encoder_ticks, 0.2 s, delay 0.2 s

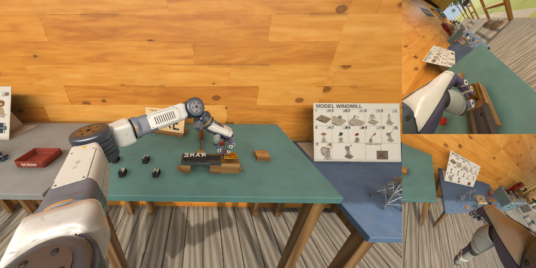R joints 118 45 -77 99 -95 98 -128, 538 -198 331, 0 0 -100, 100 0 0, 96, tips 15 -12 123, 21 106 124, 4 106 125, -13 107 122, -28 104 102. L joints 88 68 -82 81 115 -60 -39, 608 378 94, 8 -10 -99, -69 71 -13, 3, tips 15 -35 124, 23 -54 125, 6 -53 125, -10 -42 57, -22 -41 51. Torso joints 592. Head 42 28. Camera 118 62 482, 65 59 -47, 67 -74 0
3393,2562,1175,3170,966,3162,596,96,15,-12,123,21,106,124,4,106,125,-13,107,122,-28,104,102,3051,2822,1114,2970,3355,1367,1606,3,15,-35,124,23,-54,125,6,-53,125,-10,-42,57,-22,-41,51,592,2530,2367

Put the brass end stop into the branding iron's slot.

3394,2562,1175,3170,967,3162,596,96,15,-12,123,21,106,124,4,106,125,-13,107,122,-28,104,102,3037,2811,1119,2941,3379,1354,1546,0,17,-52,118,22,-46,122,5,-44,121,-11,-43,56,-21,-41,51,593,2530,2367
